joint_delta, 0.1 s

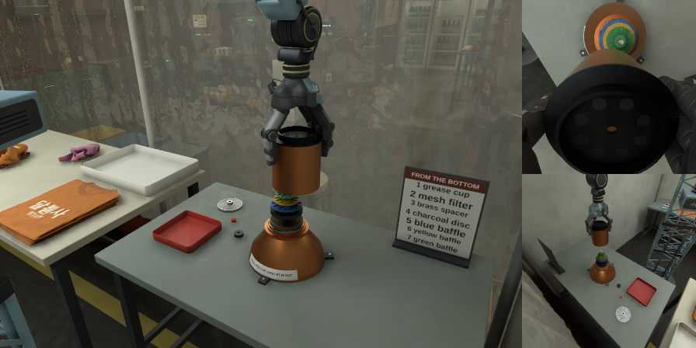R joints 80 48 30 101 -35 40 15, 422 -574 372, 1 0 -100, 70 -72 1, 114, tips 0 -68 176, 30 62 178, 0 68 178, -30 61 178. Torso joints 788. Camera -402 -689 693, 88 22 -42, 22 -97 -3

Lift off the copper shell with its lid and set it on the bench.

R536525491497479482474485t500528499i500484500m500482501r500484500
